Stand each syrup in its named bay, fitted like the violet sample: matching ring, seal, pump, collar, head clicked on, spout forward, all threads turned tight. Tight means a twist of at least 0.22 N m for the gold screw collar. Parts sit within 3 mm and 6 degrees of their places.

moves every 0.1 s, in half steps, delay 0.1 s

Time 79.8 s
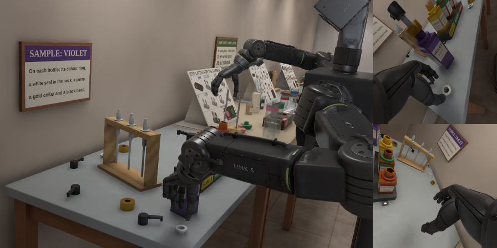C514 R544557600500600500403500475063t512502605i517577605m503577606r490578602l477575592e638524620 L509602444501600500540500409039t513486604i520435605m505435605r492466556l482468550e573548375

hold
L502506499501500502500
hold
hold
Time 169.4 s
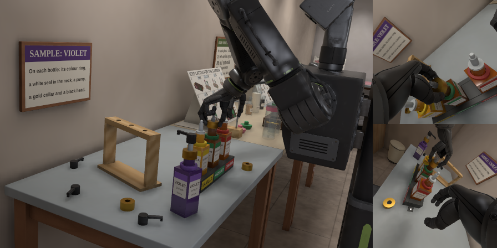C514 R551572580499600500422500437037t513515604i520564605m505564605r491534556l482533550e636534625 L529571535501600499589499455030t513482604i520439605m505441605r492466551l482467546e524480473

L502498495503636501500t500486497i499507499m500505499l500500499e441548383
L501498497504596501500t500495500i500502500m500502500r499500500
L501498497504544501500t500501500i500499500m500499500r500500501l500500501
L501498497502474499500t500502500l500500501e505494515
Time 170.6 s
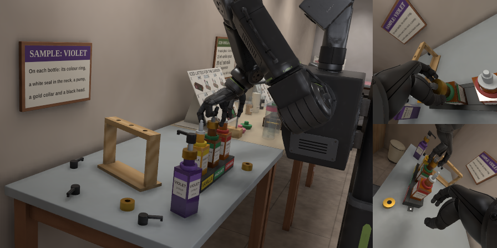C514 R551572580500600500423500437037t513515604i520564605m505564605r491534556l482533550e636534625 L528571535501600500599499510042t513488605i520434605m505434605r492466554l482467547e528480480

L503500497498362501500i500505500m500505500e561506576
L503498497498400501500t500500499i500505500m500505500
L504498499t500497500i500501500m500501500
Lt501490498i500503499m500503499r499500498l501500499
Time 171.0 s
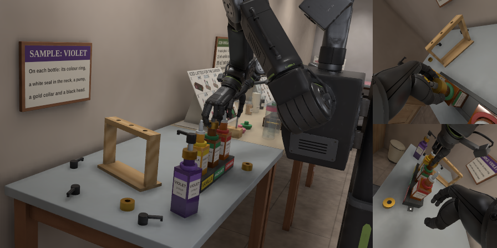C514 R551572580500600500423500437037t513515604i520564605m505564605r491534556l482533550e636534625 L529571535500600500569500572034t512485604i520439605m505439606r492466556l482467550e536481493

Lt502483497i499506499m500506498l501500498
Lt502481495i499507498m499508497r500500497
Lt502481496i499509498m499510497l500500498
L501498497500524500500r500500498l500500498e490500491
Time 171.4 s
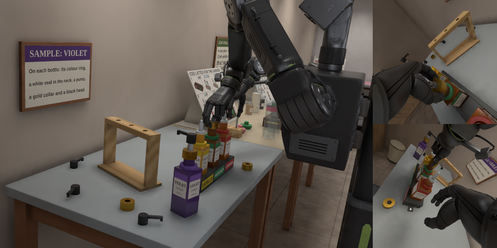C514 R551572580500600500423500437037t513515604i520564605m505564605r491534556l482533550e636534625 L529571535500600500566500575030t512482604i520439605m505439605r492466553l482467548e537482494

L501498496500568500500r500500498e459504468
L499498496502608499500r500500498l501500498e445502447
L499500498503632501500e470482434
L501500497503640501500t500482495m501509497r500500498l500500498e481474424
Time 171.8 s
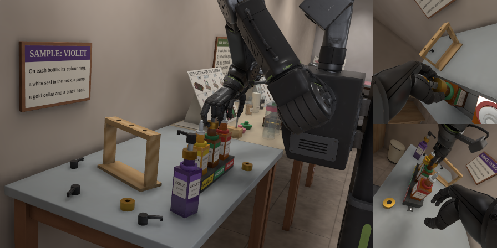C514 R551572580500600500422500437037t513515604i520564605m505564605r491534556l482533550e636534625 L528571535501600500590499544030t513482605i520440605m504440605r492467551l482467546e532482490

L503500497501644502500e461488410
L505500496500644500500e426518393
L503500497500644500500r500499498l500499499
L501500496502644499500
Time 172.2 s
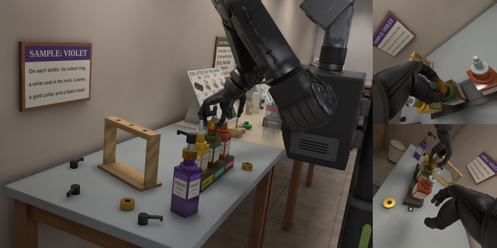C514 R551572580499600500422500437037t513515604i520564605m505564605r491534556l482533550e636534625 L529571535501600500594499465030t513482604i520440605m505440605r492467549l482467544e526480476

L501498496503644501500e434548375
L502498495503618501500t500490498i500504499m500504498
L501498497503574501500t499500500i499500500m500501500r500501501l500501501
L501498497503510501500t500501500i500499500m500499500
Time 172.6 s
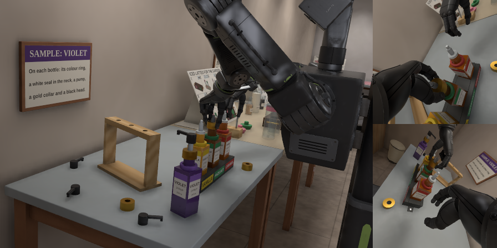C514 R551572580500600500422500437037t513515604i520564605m505564605r491534556l482533550e636534625 L529571535500600499544499410031t514482604i520439605m505439605r492466548l482466544e514487456

L499498498502444499500t500502500i500499500m500499500r500500501e514486540
L501500497500396500500t500502500i500498500m500498500
L502498499500370500500t500503500i500498500m500498500e553462613
L502498499501360502500t500504500i500496500m500496500r500500502l500500501
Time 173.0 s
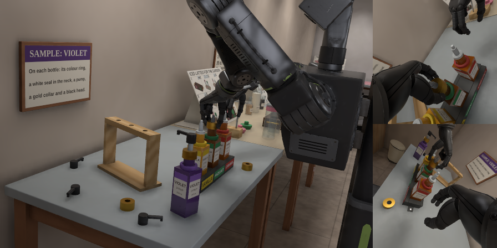C514 R551572580500600500422500437037t513515604i520564605m505564605r491534556l482533550e636534625 L529571535501600499569499427036t513485605i520437605m505437605r492466549l482467545e515486459

L501498497501356502500t499503500i500497500r500500503l500500503e581468624
L501500497499354503500r500501503e585476618
L501498497499354503500r500500502l500500503e552506603
L503498497499356503500t500494500i500505500m500505500r500500504l501500503e541516591
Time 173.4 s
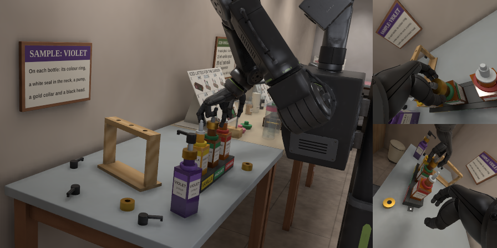C514 R551572580500600500423500437037t513515604i520564605m505564605r491534556l482533550e636534625 L528571535501600500600499501042t513488605i520434605m505434605r492467552l482467547e526480479

L503500497498356501500e553510583
L503500497498380501500i500505500m500505500e562498565
Lt500499500i500502500
L504498499500490500500t501495499m500502499r499499500e507502508
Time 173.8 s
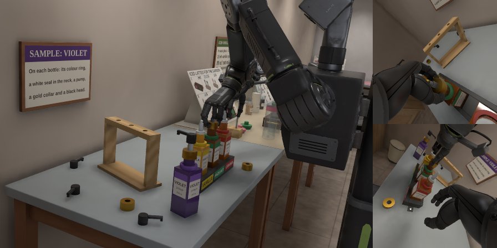C514 R551572580500600500423500437037t513515604i520564605m505564605r491534556l482533550e636534625 L529571535500600500572500569033t512484605i520439605m505439605r492467555l482467550e535482492

L501498496500556500500t502488497i499505499m500505498r500500498l500500498e461508474
L499500496500604500500t502482495i499508498m499508497e428516447
L499498498502630499500t501483496r500500497
L502498499503640501500t500483496i499510498m500508498l500500498
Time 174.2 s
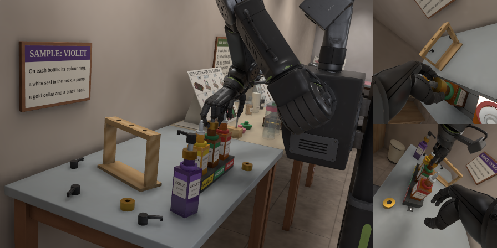C514 R551572580500600500422500437037t513515604i520564605m505564605r491534556l482533550e636534625 L529571535501600499590500544030t514482604i520439605m505440605r492467554l482467548e531482490

L504498499503642501500r500500498
L503498497503644501500t499483496r500500498l501500498
L503498497500644500500r500500498
L503500497500646500500r500500498l500500498e433538373
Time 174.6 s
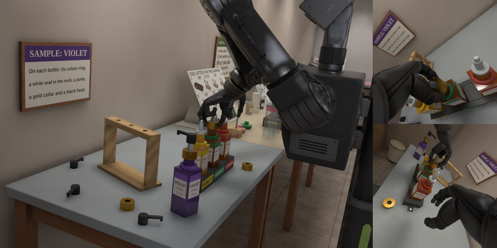C514 R551572580499600500422500437037t513515604i520564605m505564605r491534556l482533550e636534625 L529571535501600500594499465030t513482604i520439605m505440605r492467551l483467546e521484475

L503498497502646499500
L501498496503620501500t500491498i500504499m500504499
L501498496504574501500t501500500i500499500m500501500r500500501l501500501
L501498497503510501500t500501500m500499500e498502488
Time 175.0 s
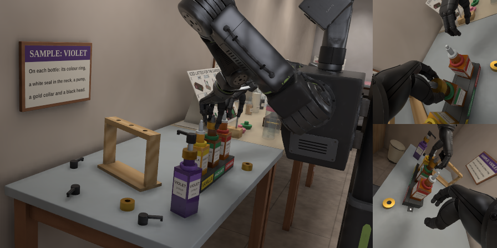C514 R551572580500600500422500437037t513515604i520564605m505564605r491534556l482533550e636534625 L529572535500600499544499410031t513483604i520439605m505440605r492467550l482467545e511490456

L501498497500444500500t499502500i500499500m500498500
L502498499500396500500t499502500i500498500m500498500e535462587
L502498499500370500500t500503500i500497500m500497500
L502498499501360502500t500503500i500497500m500497500e564460626
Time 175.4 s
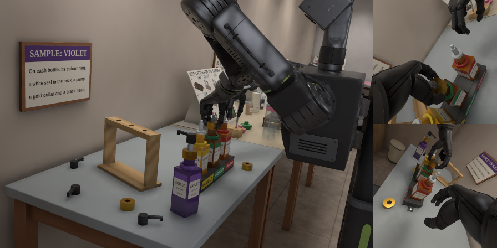C514 R551572580500600500422500437037t513515604i520564605m505564605r491534556l482533550e636534625 L529572535501600499569499427036t513485604i520437605m505437605r492467551l483467546e513489459

L501498497501356502500m500497500r500500501l500500501e590454627
L501500497499354503500r500500503e609454620
L501498497499354503500i500499500l500500501e570490607
L503498497499354503500t500494500i500505500m500505500r499499504l500501504e550508593
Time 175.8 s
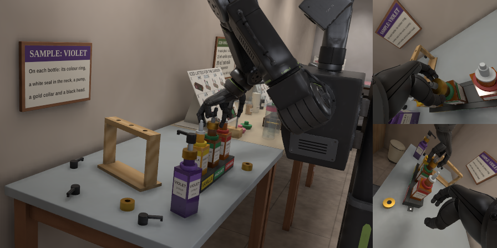C514 R551572580500600500423500437037t513515604i520564605m505564605r491534556l482533550e636534625 L529572535501600500600499500041t513488604i520434605m505434605r492467553l483467547e525482479

L503498497499356503500i500505500e555508582
L501500497499380503500i500505500m500505500l500500502e562500565
L504498499501426502500t501500500i500499500m500501500
L504498499500490500500t502493499i499503499m500502499r500500499e505502509
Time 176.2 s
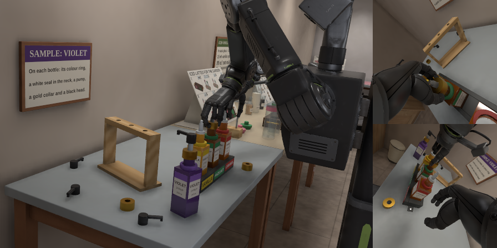C514 R551572580500600500423500437037t513515604i520564605m505564605r491534556l482533550e636534625 L529572535500600500572500569033t511484604i520438605m505439605r491466556l482467550e535482492

L501498497500556500500t502486497i499506499m500506498r500500497l500500498e462508476
L499500496500604500500t501485497i499507499m500507498e429516449
L499500496500630500500t500489498i500506499l501500498
L501500497502640499500t500487497i500506499r500500498l501500498
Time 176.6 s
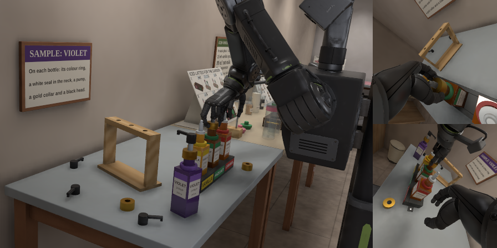C514 R551572580500600500423500437037t513515604i520564605m505564605r491534556l482533550e636534625 L529572535500600500590500544031t513483604i520439605m505439605r491466553l482467548e531483490

L502498499502642499500t500485497i500507499m500507498r500500498
L504500499502644499500t500484496r500500498l500500498
L503500497501644502500t500482496i499509498m500509497r500500498l500500498
L503500497501644502500r500500498e435536372
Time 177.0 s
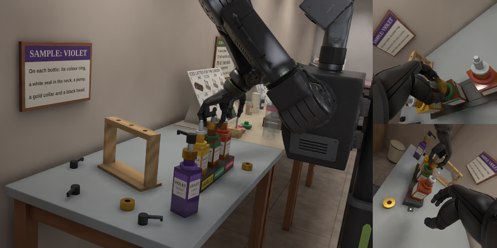C514 R551572580499600500422500437037t513515604i520564605m505564605r491534556l482533550e636534625 L529572535501600500594499465030t513482604i520440605m505440605r491466551l482467546e521484475

L502500495503644501500
L501498496503620501500t500491498i499504499m500504499e461538397
L501498496503576501500t501500500i500499500m500500501r500500501l500500501
L501498497502510499500t500501500i500499500m500499500
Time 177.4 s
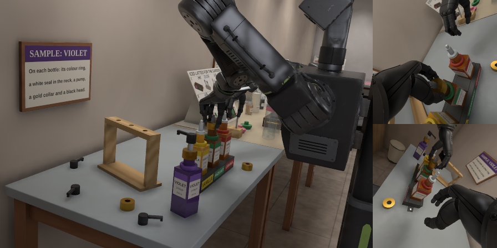C514 R551572580500600500422500437037t513515604i520564605m505564605r491534556l482533550e636535625 L529572535500600499544499410031t513483604i520439605m505439605r492466550l482467545e511490456

L502498499501444497500t499502500i500499500m500498500e515484541
L502500499499396498500t499502500i500498500m500498499
L502498499500370500500t500503500i500498500m500498500e549460614
L501498497501360502500i500497500m500497500e564462626
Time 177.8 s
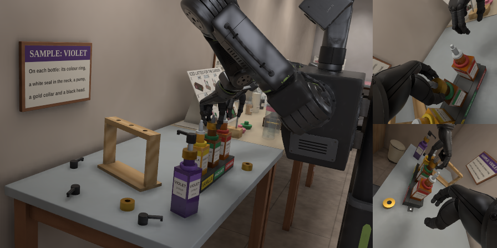C514 R551572580500600500422500437037t513515604i520564605m505564605r491534556l482533550e636534625 L529572535502600499569498427036t513485604i520437605m505437605r492466551l482467546e513489459

L501498497499356504500t500502500i500497500m500497500r500500502l500500501e590454627
L501500497499356503500e607456621
L501498497499354503500l500500501e567490605
L501498497499354503500t500494500i500505500m500505500r500500503l501500504e549508591
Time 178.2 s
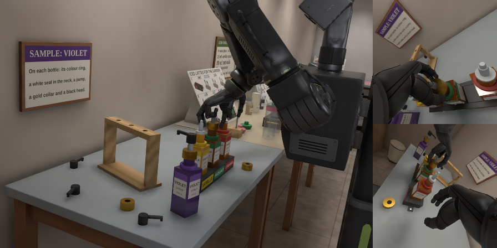C514 R551572580500600500423500437037t513515604i520564605m505564605r491534556l482533550e636535625 L529572535501600500600499500041t513487604i520434605m505434605r492466552l482467547e525482479

L503498497499356503500t500495500m500505500e555508582
L503500497498380501500t500495500i500505500m500505500e562500565
L504498499500424500500t500501500i500504500m500504500
Lt501494499i499502500m500502499l500500499
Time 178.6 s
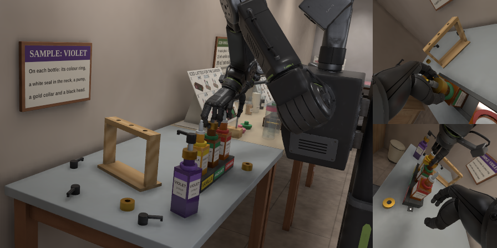C514 R551572580500600500423500437037t513515604i520564605m505564605r491534556l482533550e636534625 L529572535500600500572500569033t512484605i520438605m505439605r492466555l482467550e534482492

Lt502487497i499505499m500504498r500500498l500500498
L499498498t502481496i499507499m500507498
Li499507498r500500497l501500498
Lt502482496i499509498m499509498l501500498
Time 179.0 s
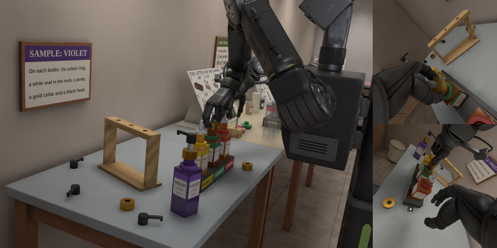C514 R551572580500600500423500437037t513515604i520564605m505564605r491534556l482533550e636534625 L529572535501600500565499576030t512482604i520439605m506439605r492467553l482467549e537482494

L501498497500504500500t503483496i499510498r500500498
L501498496500542500500r500500498l500500498e475504483
L501500496500586500500i499509498r500500498l500500498e443512459
L501500496500620500500e423516438
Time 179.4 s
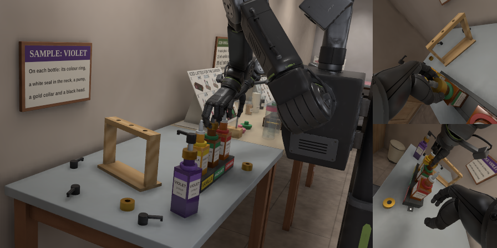C514 R551572580500600500422500437037t513515604i520564605m505564605r491534556l482533550e636534625 L529572535501600500574500567030t513482604i520439605m505441605r492467551l482467546e536482494

L499500498503636501500t500482496r500500498l500500498
L502500499503642501500
L504500499503642501500
L504500499500644500500
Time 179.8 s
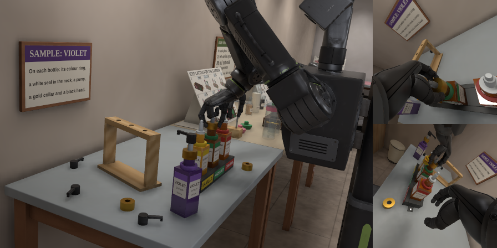C514 R551572580500600500423500437037t513515604i520564605m505564605r491534556l482533550e636534625 L528572535500600500600500497030t513482604i520440605m504441605r492467549l482467544e525483482

L503500497500644500500r500499499l500499499e435530377
L501500496502644499500
L501500496503638501500t500485497i499507499m501506498e451542380
L501498496503602501500t500494499i500503499m500502499
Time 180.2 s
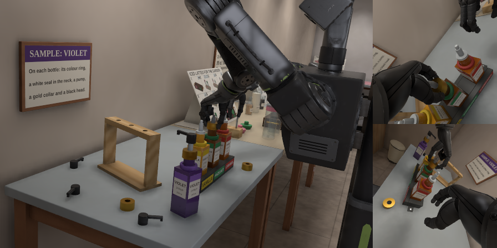C514 R551572580500600500422500437037t513515604i520564605m505564605r491534556l482533550e636535625 L529572535501600499565499424030t513482604i520440605m504441605r492466548l482466543e514488463

L501498497503552501500t500501500i500499500m499500500r500501501l500501501
L501498497502480499500i500499500m499499500
L502498499501420497500t499502500i500499500m500499500e520476561
L502498499500382500500t500502500i500498500m500498500
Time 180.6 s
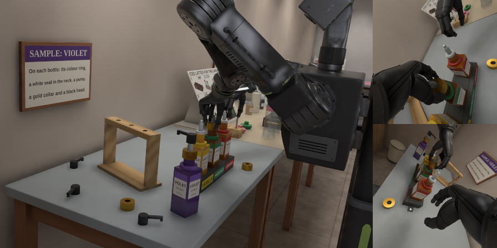C514 R551572580500600500422500437037t513515604i520564605m505564605r491534556l482533550e636535625 L529572535500600500547500412033t513484605i520438605m504439605r492467549l482467544e511491454

L502500499500364500500t500505500i500496500m500495500e555460623
L502500499501358502500t500504500m501495500r500500502l501500503e576458628
L501498497499356503500t500502500r500499504e602452625
L501498497499354503500r500500504l501501503
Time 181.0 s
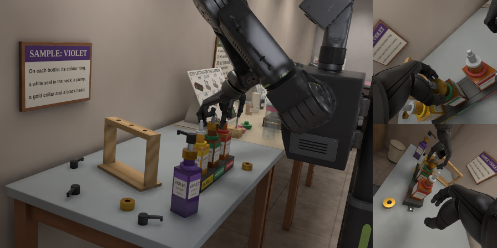C514 R551572580500600500423500437037t513515604i520564605m505564605r491534556l482533550e636534625 L529572535502600500595498468042t512488605i520434605m505434605r492467550l482467546e518485471

L503498497499354503500t500496500i500502500m500502500r499499505l500500504e557502599
L502498495499354503500t500494500i500505500m500505500e550510586
L502500495498360501500i500505500m500505500e562504578
L503498497498398501500t500500499i500505500m500505500
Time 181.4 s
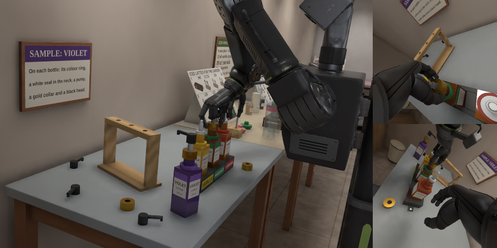C514 R551572580500600500422500437037t513515604i520564605m505564605r491534556l482533550e636534625 L528572535501600500588499548036t512485605i520437605m505437605r491466555l482467550e530482488

L504498499501448502500t501498500i500501500m500501500
L501498497500518500500t501491499i499503499m500502499r500500499l500500499e490504495
L501500497500576500500t502485498i499506499m500505498r500500497l500500498e452512466
L501500497500616500500t501482496i499508498m500508497e427518443
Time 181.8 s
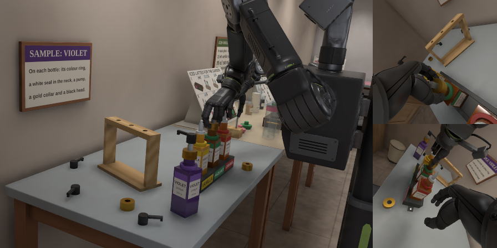C514 R551572580500600500422500437037t513515604i520564605m505564605r491534556l482533550e636534625 L529572535500600500575500566032t513483604i520439605m505439605r491466555l482467550e535482493

L499500498503634501500r500500498l501500498
L499500498503642501500t500482496i499510498m500509498r500500498l501499498
L501500497502644499500r500500498
L503500497500644500500r500500498l500500498e441514387
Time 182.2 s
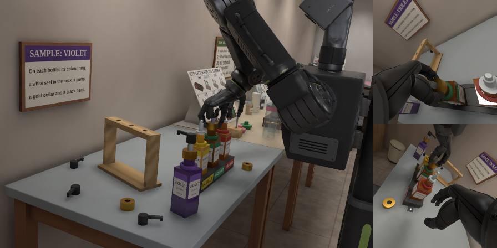C514 R551572580499600500422500437037t513515604i520564605m505564605r491534556l482533550e636534625 L528572535501600500600499497030t513483604i520440605m505440605r491466552l482466547e524484482

L503500497501644502500t500482495i499509498r500500498l500500498
L503500497503644501500e442538374
L503500497503640501500t500485497i499507499m500506498r500500498
L501498496503602501500t500494499i500503499m500503499r500499500
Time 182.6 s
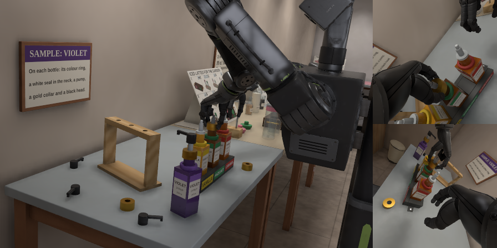C514 R551572580500600500422500437037t513515604i520564605m505564605r491534556l482533550e636535625 L529572535501600499566499425030t513483604i520440605m505440605r491466550l482466545e514487463

L501498496503552501500t500501500i500499500m500499500r500500501l500500501
L501498497502482499500t500502500e504496511
L502500499499426498500t499502500i500499500m500499500
L502498499500410500500t500502500i500498500m500498500
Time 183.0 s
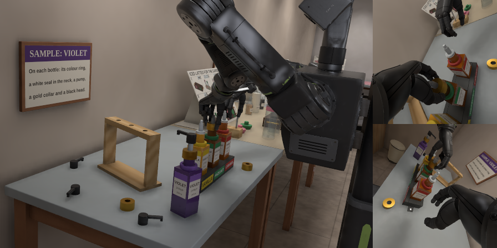C514 R551572580500600500422500437037t513515604i520564605m505564605r491534556l482533550e636535625 L529572535500600500547500412034t513485605i520438605m505438605r492466550l482466546e511491454

L501498497501422502500t500504500i500495500m500495500r500500501
L501498497501438502500r500500502l500500501e527480556
L501500496501448502500t500502500r500500504
L501500497500450500500l500500502
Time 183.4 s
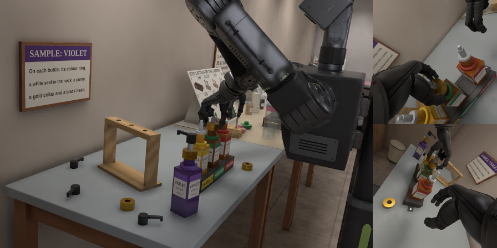C514 R551572580500600500422500437037t513515604i520564605m505564605r491534556l482533550e636534625 L529572535500600500580500440042t513488605i520434605m505434605r492466552l482466546e515487465

L501500497500452500500
L501498497500452500500r500500501
L501498497500452500500r500500501l500500501e526488542
L501500497500452500500e537480544
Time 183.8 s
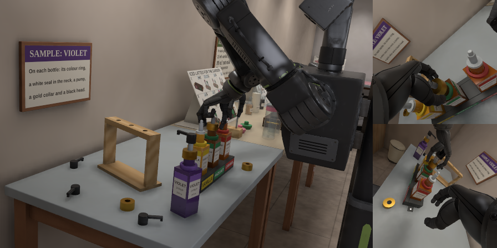C514 R551572580500600500422500437037t513515604i520564605m505564605r491534556l482533550e636535625 L529572535501600500594499465043t513488605i520434605m505433605r492466555l482466548e518486472

L501500497501454502500e546476545
L501498497501454502500l501500501e545480541
L501498497500450500500e545482541
L499498498500424500500
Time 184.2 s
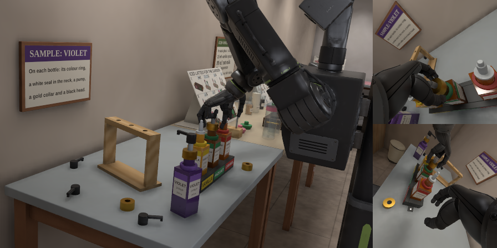C514 R551572580500600500422500437037t513515604i520564605m505564605r491534556l482533550e636534625 L529572535500600500600500491043t513488605i520434605m505433605r492466555l482466549e525482479

L499500498500394500500t500498500i500502500m500502500l500501501e523516564
L501500497498372501500t500495500i500505500m500505500e536516572
L503500497498368501500e555506570
L504498499498402501500t500495500i500505500m500505500e552498551
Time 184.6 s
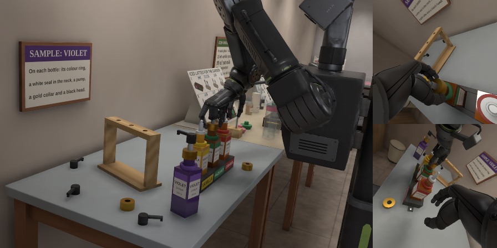C514 R551572580500600500422500437037t513515604i520564605m505564605r491534556l482533550e636534625 L528572535500600500587500549037t513486605i520437605m505436605r492466555l482467550e530483488

L504498499500450500500t500499500i500501500m500501500
L501498496500520500500t501494499i499503499m500502499r500500499l500500499e485504493
L499500496500580500500t501487498i499506499m500506498r500500497l501500498e446512462
L499500496500618500500t501483496i499508498m500508497e423518440
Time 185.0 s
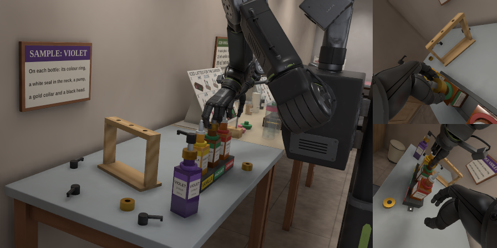C514 R551572580500600500423500437037t513515604i520564605m505564605r491534556l482533550e636534625 L529572535500600500574500567032t513484604i520439605m505439605r492466555l482467550e536482494

L499498498502636499500l501500498
L502498499502642499500t500482495i499510498m500508498r500500498l501500498
L504498499503644501500r500500498
L503498497503644501500r500500498l500500498
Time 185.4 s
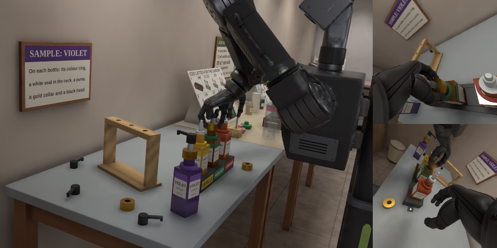C514 R551572580500600500422500437037t513515604i520564605m505564605r491534556l482533550e636534625 L528572535501600499600499497030t513482604i520440605m505440605r492466552l483467547e524484483

L503500497502646499500r500500498l500500498e437528376
L503500497502646499500
L502498495503640501500t500486497i499507499m500506498r500500498l500500499
L501498496503602501500t500494499i500503499m500502499r500499500e469532413
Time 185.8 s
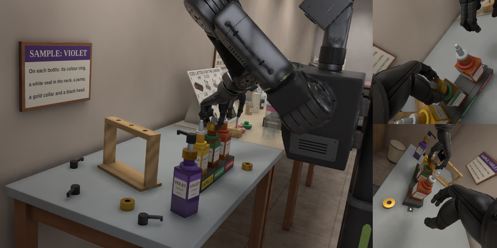C514 R551572580499600500422500437037t513515604i520564605m505564605r491534556l482533550e636534625 L529573535501600499566499425030t513483604i520440605m505440605r492466550l482467545e514488464

L501498496503552501500t500501500i500499500m500499500r500500501l500500501
L501498497502482499500i500499500m500499500
L502498499500424500500t499502500i500498500m500498500e520478561
L502498499500384500500t499502500i500498500m500498500e538464601
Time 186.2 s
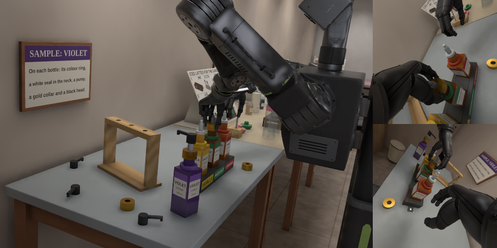C514 R551572580500600500422500437037t513515604i520564605m505564605r491534556l482533550e636534625 L529573535501600500547499412034t513484604i520438605m505438605r492466550l482467546e510491454

L502498499501368502500t500504500i500496500m500496500
L502498499501386504500t500503500i500497500r500500501
L501498497501412504500r500500502l500500501e544482580
L501498496501436502500m500499500r500499503e544478558
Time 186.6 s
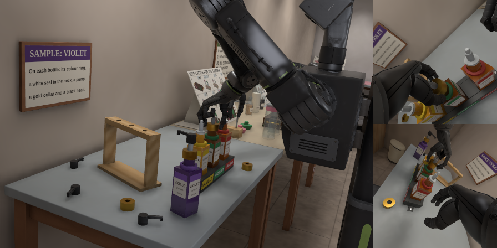C514 R551572580500600500422500437037t513515604i520564605m505564605r491534556l482533550e636534625 L529572536501600500592499461041t513488604i520434605m505435605r492466551l482467546e517486470

L501500496500446500500r500499503l500500501e551472548
L503500497498452501500r500500502l500500501e557470546
L502498499498450501500r500500502l500500501e560474544
L500498500500424500500l500500501e540494554
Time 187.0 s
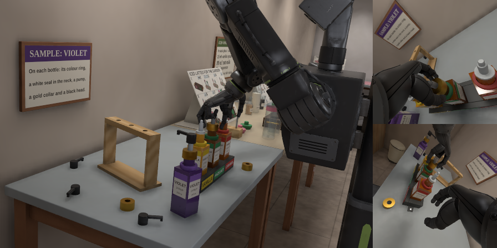C514 R551572580500600500423500437037t513515604i520564605m505564605r491534556l482533550e636534625 L529573535500600500600500492042t513488604i520434605m505434605r492466554l482467547e524482479

L499498498500394500500t500498500i500502500m500502500l500500503e516520562
L501500496500372500500t500495500i500505500m500505500e527520571
L503500497498368501500e550508569
L504498499499400503500t499495500i500505500m500505500e552500551
